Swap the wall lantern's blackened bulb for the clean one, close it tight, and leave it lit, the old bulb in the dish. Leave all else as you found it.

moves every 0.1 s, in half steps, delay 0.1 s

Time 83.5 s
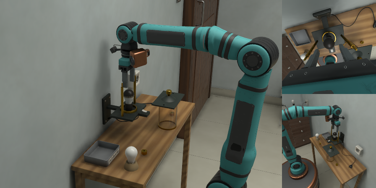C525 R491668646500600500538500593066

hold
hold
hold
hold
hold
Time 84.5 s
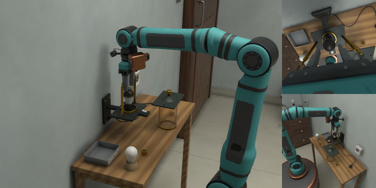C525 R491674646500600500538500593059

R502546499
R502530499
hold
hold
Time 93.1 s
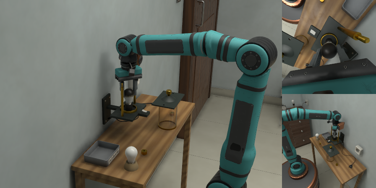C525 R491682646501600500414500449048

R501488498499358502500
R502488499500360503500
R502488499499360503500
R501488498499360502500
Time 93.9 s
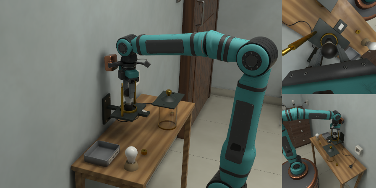C525 R491682646500600501556500417048

R501488498500360500500
R502488499500360500500
R502488499500360500500
R502488499499358498500
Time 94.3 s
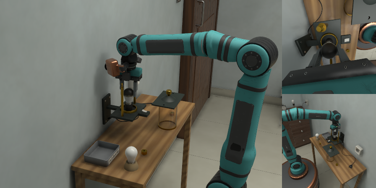C525 R491682646500600500599500483048

R502488498500358498500
R502488498500362498500
R503490499500396500500
R503490499500440500500
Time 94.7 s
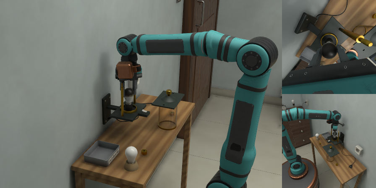C525 R491681646500600500581500559048

hold
R501490499
hold
hold
R501490499500546500510
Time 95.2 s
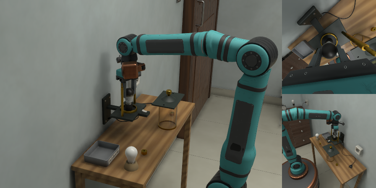C525 R491681646500600500570500572048

R501490499500592500509
R501492499500628500500
R501500498500640500500
R503500499500642500500
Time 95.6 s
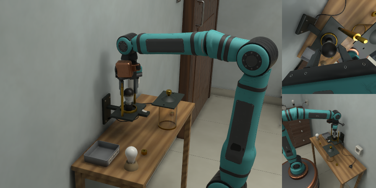C525 R491680646500600500592500539057

R502500498500644500500
R502500498500644500500
R502500498500644500500
R502500499500642500500
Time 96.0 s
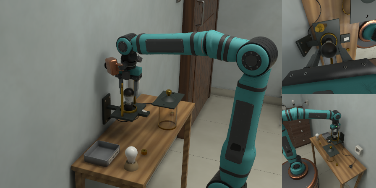C525 R491681646500600500591500459057

R502498499500642500500
R501498499501642501500
R501498498502644501500
R503498499502644501500
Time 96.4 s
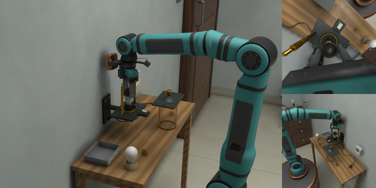C525 R491681646500600499532499405057

R502498498500644500500
R502500500500642500500
R502500499500642500500
R502500499500642500500
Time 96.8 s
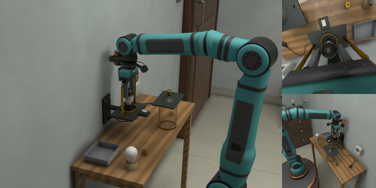C525 R491681646500600500452500412057

R502498499500644500500
R502498497501644498500
R503498499501644498500
R502498499500642498500
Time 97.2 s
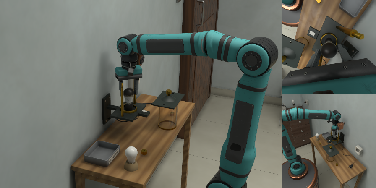C525 R491681646499600500403499476057

R502498500500642500500
R502498498498642500500
R502500499498644501500
R502500499500640500500
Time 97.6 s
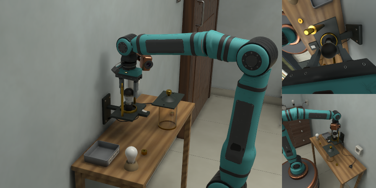C525 R491681646500600500416500554057

R501500499500606500500
R501498498500562500500
hold
hold
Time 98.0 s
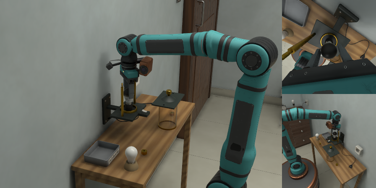C525 R491681646500600500467500594057

hold
hold
R503498499500490500495
R503498499500474500500
R503498499500436500495
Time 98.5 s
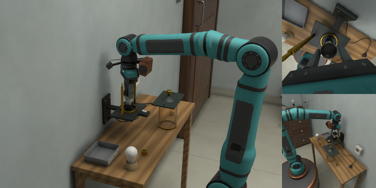C525 R491681646500600500469500595053

R501496498500400500500
R501496498500374500495
R501494498500362500500
R501494499500360500500
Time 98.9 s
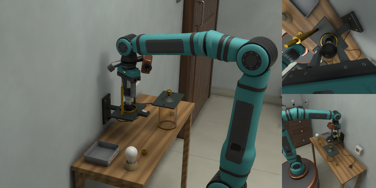C525 R491681646500600500429500570048

R502492499500358500500
R502492499500360500500
R502490498500360500500
R502490498500360500500
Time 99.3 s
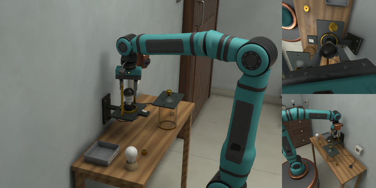C525 R491681646500600500400500497048

R502490499500358500500
R503488499502358501500
R501488498502358501500
R503488497501360502500
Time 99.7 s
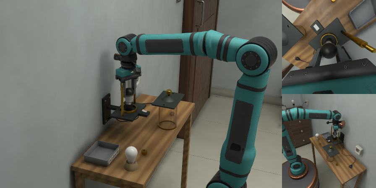C525 R491681646500600500434500425048

R504488498500360500500
R504488499500360500500
R502488498500358500500
R502488498500358500500
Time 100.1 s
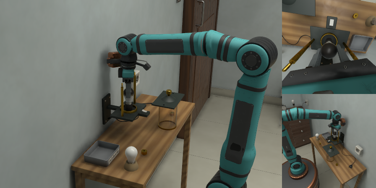C525 R491681646500600500508500400048

R503488499500360500500
R503488499500360500500
R503488500500360500500
R502488499500358500500
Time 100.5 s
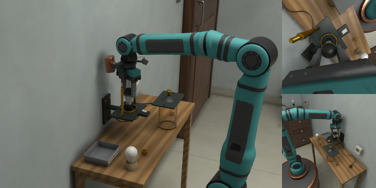C525 R491681646500600500578500437048

R502488499500358500500
R502488500500360500500
R502488500500360500500
R502488498500362500500
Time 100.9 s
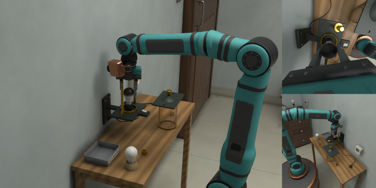C525 R491681646500600500599500514048

R503488499500396500500
R503490499500440500500
hold
R501490499
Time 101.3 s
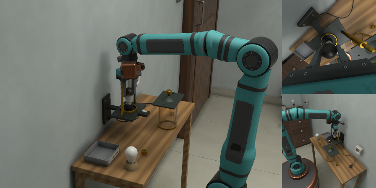C525 R491681646500600500571500570048

hold
hold
R501490499500546500510
R501490499500590500509
